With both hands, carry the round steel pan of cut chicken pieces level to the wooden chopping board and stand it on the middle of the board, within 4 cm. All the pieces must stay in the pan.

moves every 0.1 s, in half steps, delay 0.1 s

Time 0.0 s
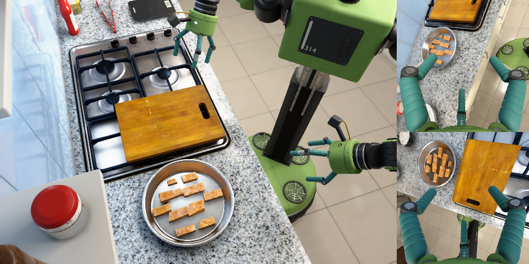C555 R498662430476586456412499547102e496633521 L574684360433567533549505587102e668680367

hold
R498504496500498500497 L498500499502498501500
R493510488499496502493 L493500496502494501494
R485520471497488505500 L484500492506484502500
R476532453495482508492 L474500485509472504487
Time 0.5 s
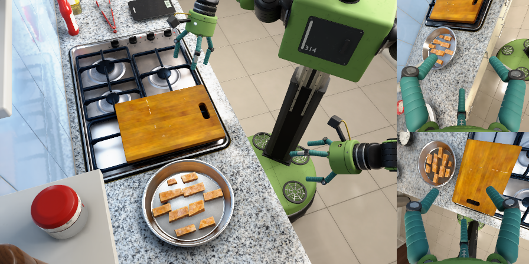C555 R497663429476586455411499545095e496633520 L574684360433566533547505588098e668680367

R467542438492474509500 L464500481516462505500
R460548426491472511489 L459502478517456507488
R458546422490470512500 L458500477519454508500
R456544418490470512486 L456502476516454508486
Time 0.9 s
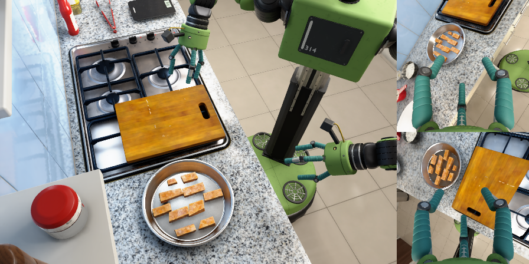C555 R492669420478583449406496534078e494635517 L569684357426563524529498596078e668681368

R454540417490470512500 L457500474516454508500
R455538415490468512486 L455500473516454508486
R455536415490468512500 L455500473518454509500
R453534414488468514489 L455500473518454509489
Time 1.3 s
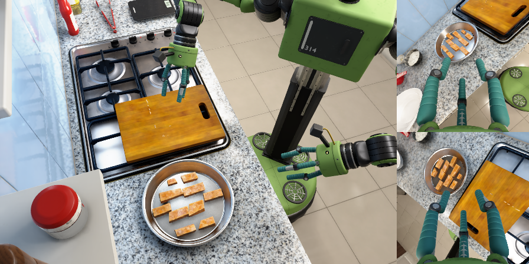C555 R484676405483579441402490515054e489643508 L561684353419557508501489599054e665685369

R453530414488470514500 L455502473519454508500
R453526414488470514493 L455502473517454507493
R455524415490470512500 L455502473517454507500
R455522415490470512500 L457502474516452508500
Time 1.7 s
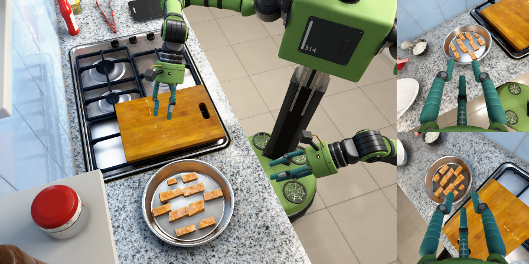C555 R477681392488574434401484500039e486651499 L554685349416554493478479595039e660687371

R457520417490470512500 L457500474518452509500
R457516419490470512500 L459502475519452508500
R459514420488470514500 L460500476517454507500
R460512423488468514500 L462502478517454507500
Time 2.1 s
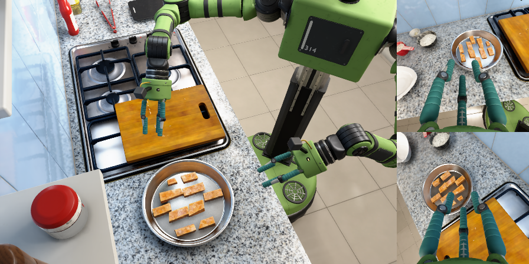C555 R471683381494571430403478486039e485657490 L548685345418553478458469585039e654690372

R460510426488468514500 L463502476517454507500
R461508429490470512500 L465502477516452508500
R464506431490470512500 L467502478516452508500
R466506435490470512500 L468502479516452508500
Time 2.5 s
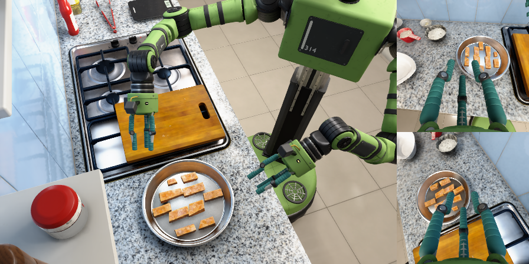C555 R464685368503566425410470469039e486663475 L541685341424553461438459567039e642693376

R469506439490470512500 L470502480517454507500
R471504443490470512500 L470502483517454507500e446482503
R474502449490472512500 L474502485517456507500e464462481
R480502458491474511500 L480502487514460507500e483446465
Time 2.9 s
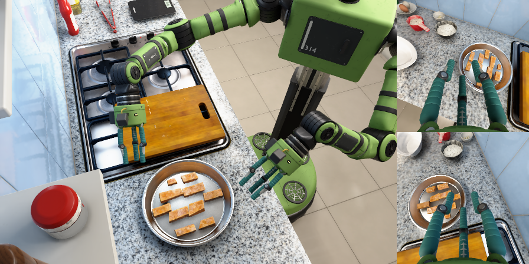C555 R459686359512563423418463457039e488664461 L536686338434554449425451545039e633691377

R488500468493480510500 L489502488511468505500e489448466
R493500478496486507500 L494502491509478504500e493460474
R496500488497492505500 L496500495506486502500e495474485
hold
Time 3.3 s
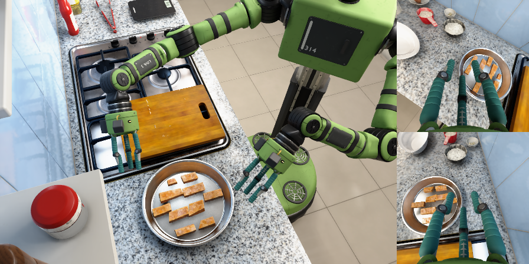C555 R457686355517561422424458451039e490662454 L535686337440556443421447532039e632685373

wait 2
R500500500500500500500
hold
L500502500
R500508500e498504499 L500508500e503510499
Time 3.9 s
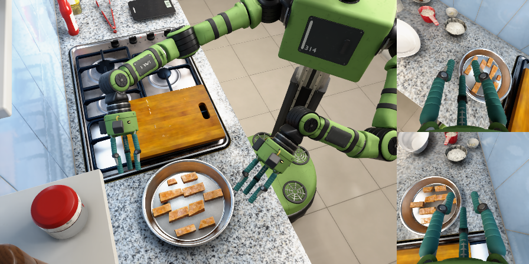C555 R457686354517560422425457450039e491662453 L534686337441556442420447529039e631683372

R500520500e498518499 L500522500e503524499
R498538499e498536499 L500540500e503540499
R498554499e500552500 L500556500e502554501
R498570499e501562498 L500570500e503564502
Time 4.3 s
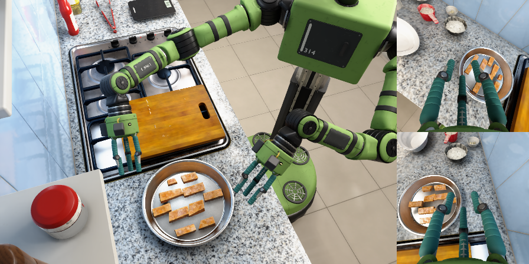C555 R457691354517561422425457450039e491666452 L534691337441556442420447529039e631688372

R500572500e502564501 L500572500e505566503
R500566500e500560500 L500564500e503562502
R500558500e500556500 L500556500e502558501
R500554500e500554500 L500552500e500556500
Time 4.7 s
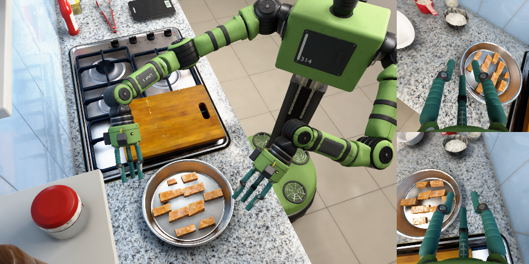C555 R457701354517560422425457450039e491674452 L534701337441556442420447529039e632696373

R500554500e500556500 L500554500e500556500
R500556500e500556500 L500556500e500556500
R500554500e500556500 L500554500e501554498
R500556500e500556500 L500554500e501556498
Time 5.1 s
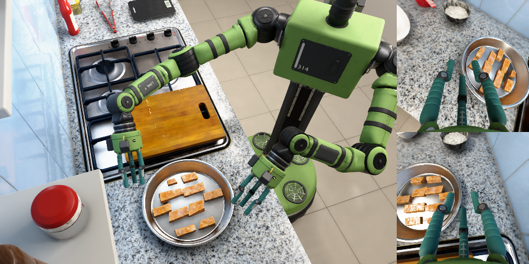C555 R457709354517560422425457450039e491682452 L534709337441556442420447529039e632705373

R502556501e500556500 L500554500e501556498
R500550500e500554500 L500550500e498554499
R500540500e498546499 L500540500e497546498
hold
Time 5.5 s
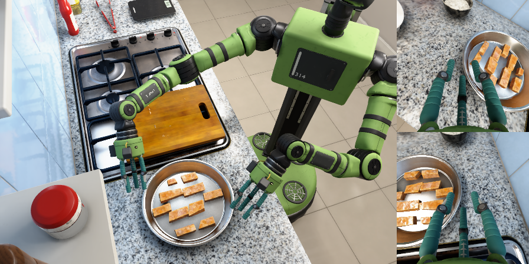C555 R457719354517560422425457450039e491693452 L535718337441556442420447529039e632715372

hold
hold
hold
hold
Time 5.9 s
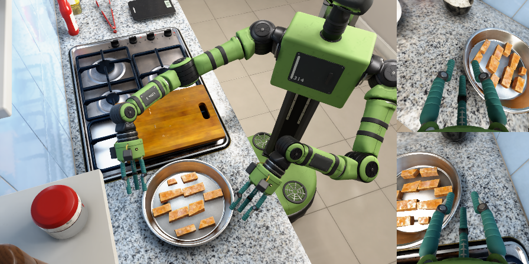C555 R457720354517560422425457450039e491695452 L535719337441556442420447529039e631717372

hold
R501514498 L497516498
R504526498 L494528498e508500496
R508546491 L486550496e509496494
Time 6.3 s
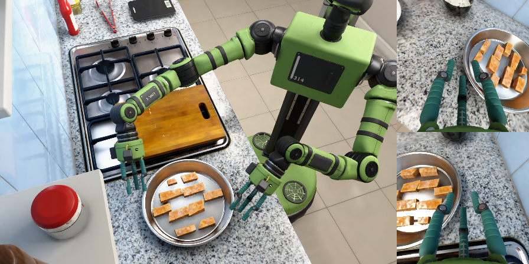C555 R457721354517561422425457450039e491695452 L534721337441556442420447529039e632717372

R512558486 L477560492499500502500e507488490
R515564481 L472564491e498486492
R517560482500500500494 L471556490499500502494e493484493
R514544485 L476542494e492486495
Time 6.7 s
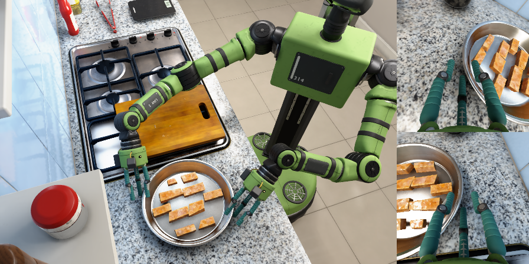C555 R459730352517560422425457450039e493699451 L530730335441556442420447529038e632715371

R509530489 L483528496
R506516494 L488516500
L496508499
L497506501
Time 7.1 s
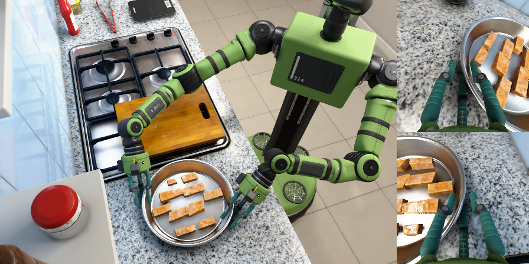C555 R460733351517560422425457450033e493701450 L528733335441555441421447530033e631714371

R501506498501498498467 L497504501501502498467
hold
hold
L502504497
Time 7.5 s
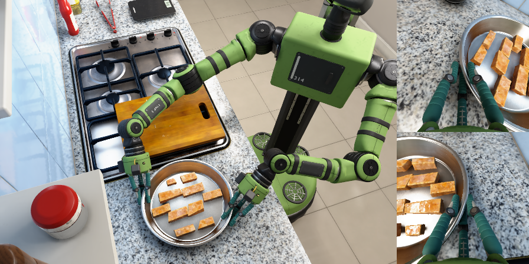C555 R461734350519560422425458449017e494701449 L527733336440555442421447531015e630714371

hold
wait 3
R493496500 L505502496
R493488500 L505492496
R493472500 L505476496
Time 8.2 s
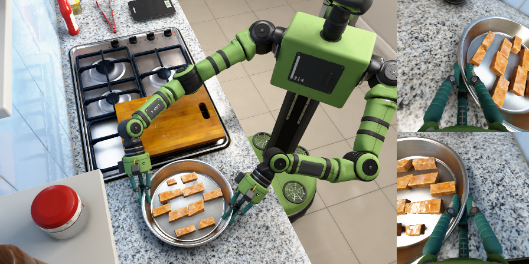C555 R461734350519560422425459449016e494701449 L527733336441556442421447530014e630714371

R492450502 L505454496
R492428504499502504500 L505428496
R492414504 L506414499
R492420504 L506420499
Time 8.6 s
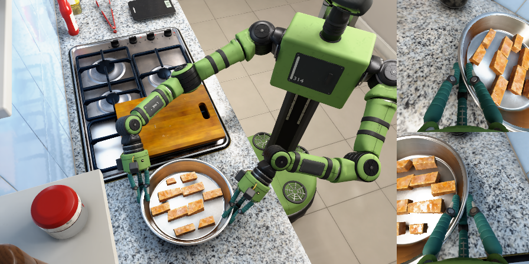C555 R460726350518561423425458449018e492698450 L527726335441556442420447530016e629710369

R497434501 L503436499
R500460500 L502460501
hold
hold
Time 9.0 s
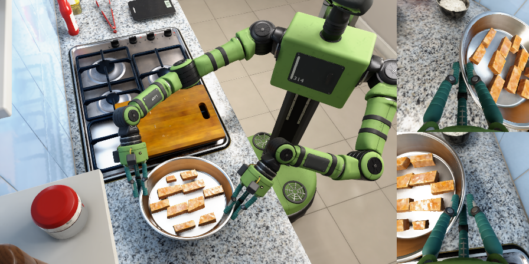C555 R460718350517561422425457450019e491694450 L528718335441556442420447530017e628707368

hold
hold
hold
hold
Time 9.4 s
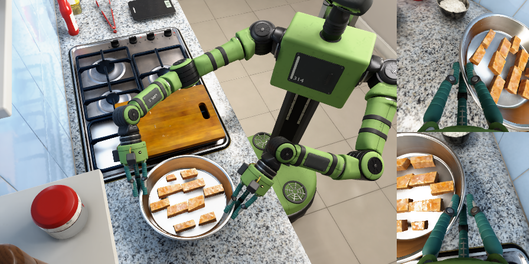C555 R460718350517561422425457450018e491694450 L528717335441556442420447530016e628707368

hold
hold
hold
hold
hold
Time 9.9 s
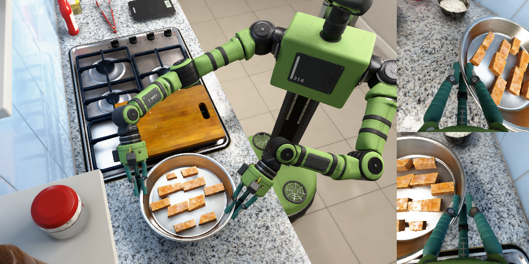C555 R460717351519560422426457449016e491694450 L528717335441556442420447530015e629707368

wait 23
R499494497503504502500 L499498504501500503500
R499488497505504503500 L499496504502500504500
hold
R501490498 L499496504503500502500
hold
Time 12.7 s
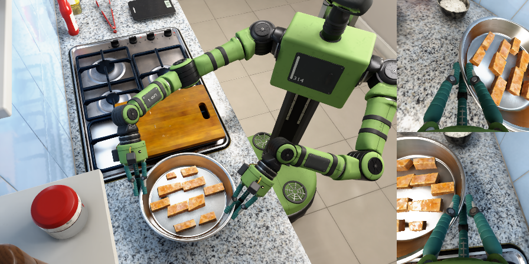C555 R460716350518562423426457448015e492693449 L528717335440556443421446529015e629707368

hold
R498498499502504501500
hold
hold
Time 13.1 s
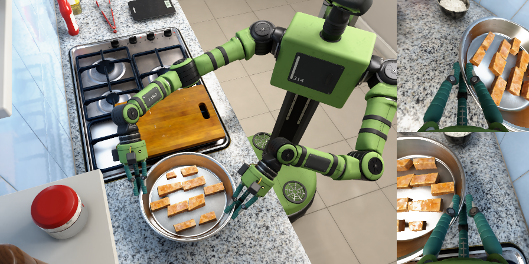C555 R460716351518562424426457448015e491692449 L528717335440557443421445528015e629707368

hold
R502498501500500500500 L502498501
hold
hold
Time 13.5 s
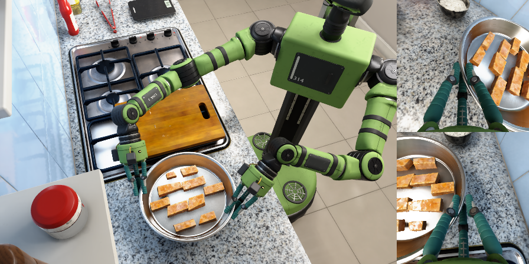C555 R460716351518562424426457447015e492692449 L528717335440557443421445528015e629707368

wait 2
R499506502 L501506503
R499514502 L501514503
R500528500502502501500 L501530503502500501500
R500540500503502502500 L502544501
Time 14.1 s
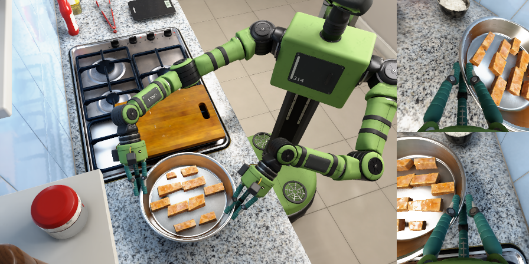C555 R460717351519562424427457447015e492693449 L528719335440557443421445528015e629708368

R500548500505502503500 L502552501504500501500
R502552501506502502500 L502556501504500501500
R500550500 L501552503
R500544500 L501544503
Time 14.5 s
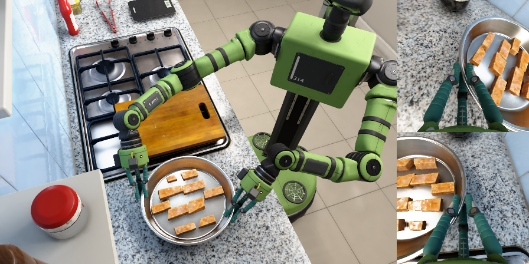C555 R460725351518564425427458446015e493696448 L528727335440558445422444527015e630712370

R502534501 L501534503
R501522503 L501522503
hold
hold
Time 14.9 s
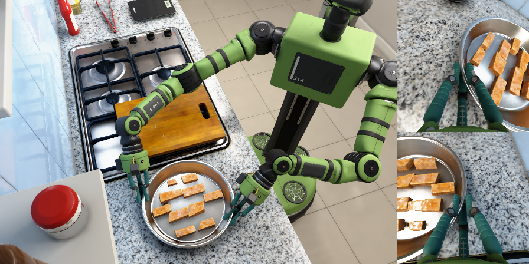C555 R460730351518564425427458446015e493697448 L528732335440558445422444527015e631714371

R500504500
hold
hold
hold
L500500500500500500500
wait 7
R501504498502502501515 L500500500500500500515
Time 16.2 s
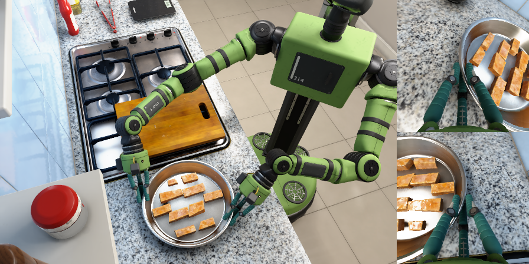C555 R460730351518564425427458446015e493698448 L528732335439557445422443527015e631714371

hold
hold
R497500501
R497500501500500500503 L500502500500500500503
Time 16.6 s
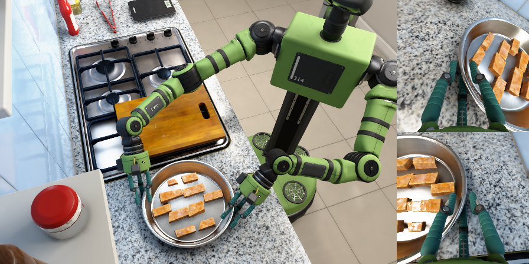C555 R460731351518564425427458447030e493698448 L528732335439557445422443527030e631714371

R498506499498502499500 L501508498497500498500
R502514494497504498500 L501514498496500495500
R503520492494504498500 L501516498493500493500
R500520493494504498500 L501512498
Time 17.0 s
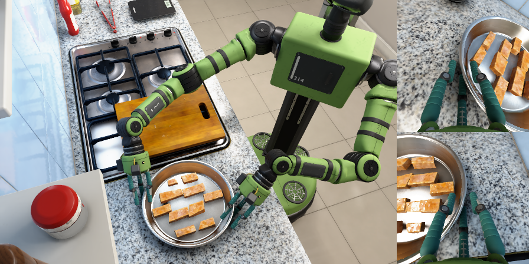C555 R460732350517563425426458448033e493698448 L528733335440557444421445528033e631715371

L501508498493500496500
R499508497 L502508497
hold
R501506496500500500467 L502506494500498500467
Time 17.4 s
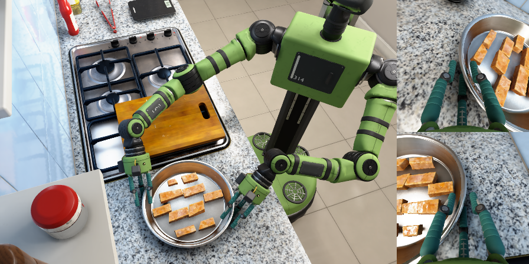C555 R460734350516561423425457450033e494700449 L528734335441556442420447530032e630715371

hold
L499502497500500500500
hold
hold
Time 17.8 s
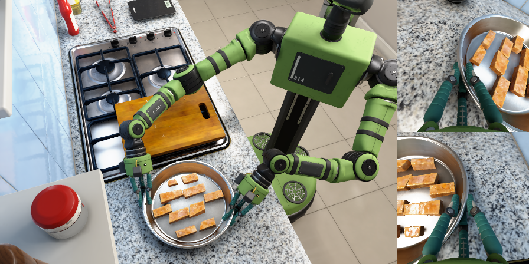C555 R462734349518561423425458449017e494700448 L528734335441556442420447529014e630715372

hold
R489500502 L505500496
R489490502 L505492496
R489474502 L505474496
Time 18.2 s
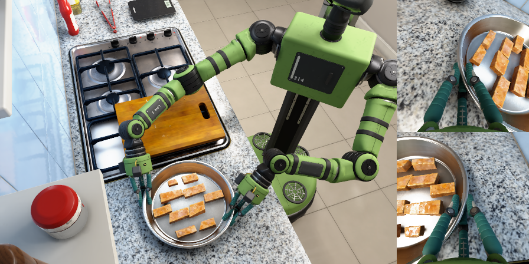C555 R462734349519561423425458449017e494700448 L528734335441556442420447529014e630715372

R489452502 L505454496
R489428502 L507428497
R492416504 L508416498
R491420503 L507420500e493456481
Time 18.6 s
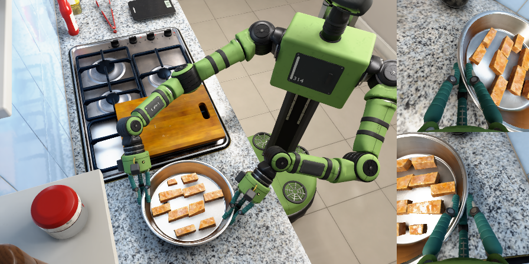C555 R462727349519561423425459449016e493698449 L527728335441556442421447529013e629713371

R491438503 L507436500
R491460503 L506458499
hold
hold
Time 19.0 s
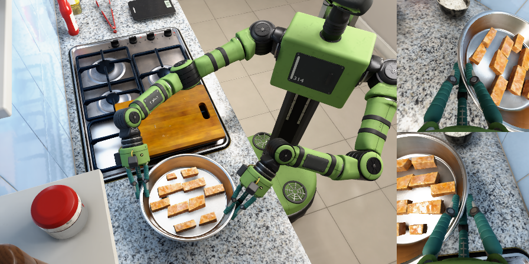C555 R462718349519561423425458449016e492694449 L528719335441556442420447529013e628707368

R491494503
hold
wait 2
R491494503502504504500 L507494497501500498500
R491494503505504503500 L507492500506500499500
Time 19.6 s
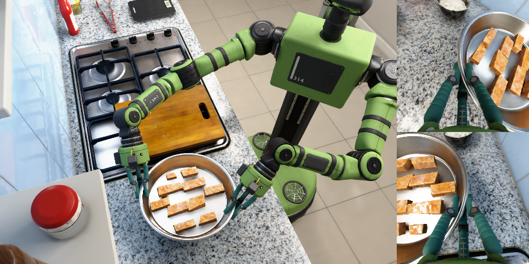C555 R462718349519561423425458449016e492694449 L527719335441556442420447529013e628707368

R491492503509504504500 L507492500508498498500
R491490503512504503500 L507492500511498498500
R491488503512504503500 L507492500511498498500
R491490503511504505500 L508492498511500498500
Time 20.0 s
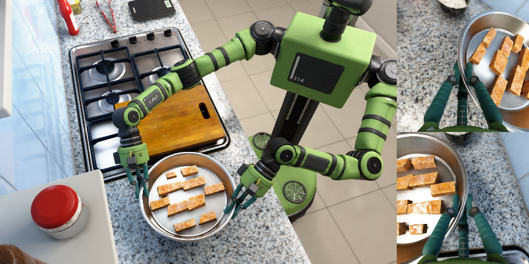C555 R462717349519565426424462447016e493691446 L528718335441560445420446526013e628706368

hold
R491494503504504505500 L506492499
hold
hold
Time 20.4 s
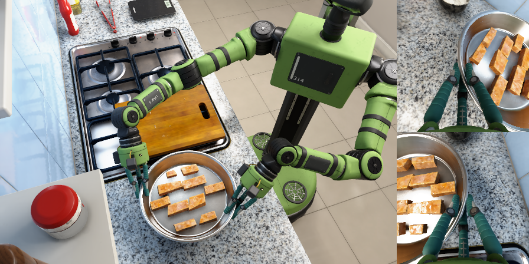C555 R462717349519567428424464446016e493689445 L528718335441562448420445525013e627706368

hold
R491486506 L506486502
R490478512 L504476505
R484466532501506506500 L498464518498502499500
R477458554499510504500 L490456537498504499500
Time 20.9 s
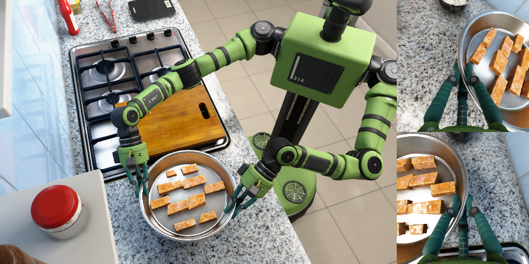C555 R462715350519567428424464446016e492689446 L527717335441562448420445525013e627705368

R469458587499514504500 L479456561498508499500
R460462615499518504500 L469460580498512499500
R456470636501520506500 L463468593498516499500
R455478645502520504500 L460476601500516500500
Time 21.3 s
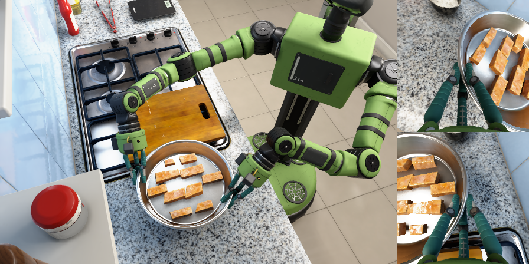C555 R458710362515567427421463450016e486691463 L523711344439561450422445529013e622703369

R455484648502520504500 L459484602500518500500
R457488649502520504500 L459488602500518500500
R457492649502522504500 L458490604498518499500
R457494649502522504500 L458492604498518499500
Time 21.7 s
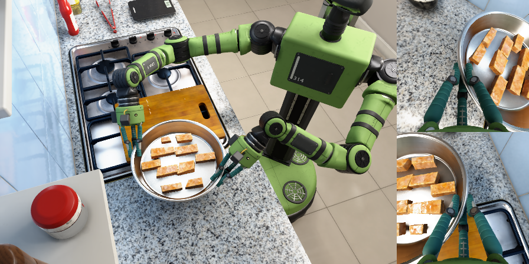C555 R453708384509567426417463458016e484689486 L516709360434561457425445536013e616702373

R457494649502522504500 L457494606498516499500e458476520
R460496648504522505500 L457496606500516500500e463458512
R462498642504520505500 L459498600500516500500e465450510
R465500633504520505500 L463500593500516500500e466452511
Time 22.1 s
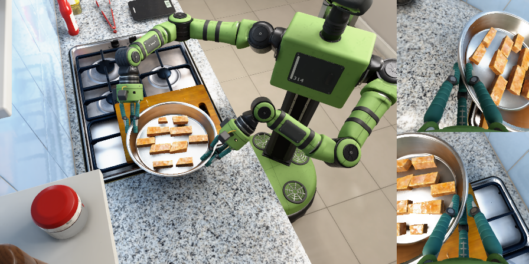C555 R448708404503566425414464465016e487682503 L509709375431561462428445543013e611700376

R468504618504518505500 L468502582500514500500e470460514
R470504604504516505500 L472504572500512500500e469470518
R474508591504516505500 L477508561500510500500e475480517
R477508578504514505500 L480508552498508499500e481482514
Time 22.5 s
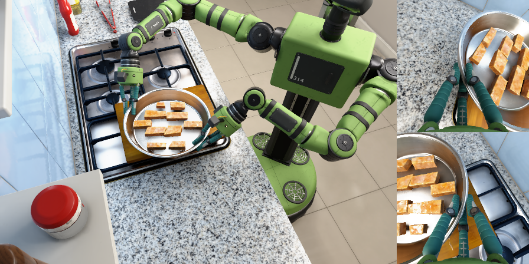C555 R444709424497567426411464472016e495667518 L503711390428562468432445548013e604693379

R480512566 L484510542498508499500e482482512
R482512557504512505500 L487512534498506499500e487480508
R482516546 L491516528
R486518536 L494518520498504499500
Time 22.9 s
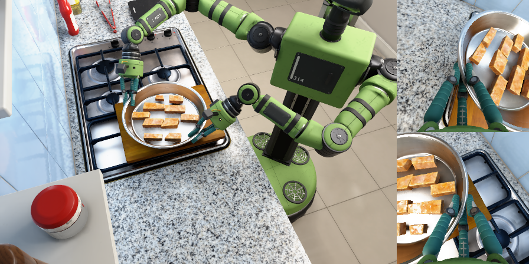C555 R442712433493567426410464476016e498665523 L499713397427562471434445551013e601691381

R488520526 L498518513
R490518519 L501518506
R491516513501506506500 L503516502
R491514511 L504514501
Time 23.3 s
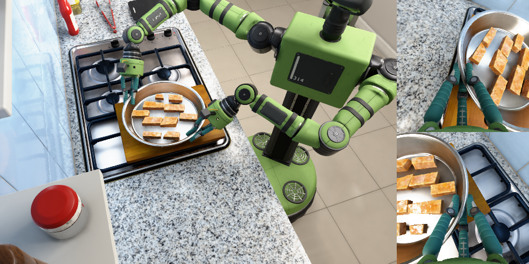C555 R442715436493567426410464476016e499665523 L498716399426562472434445552013e601692382

R492508509
hold
hold
hold
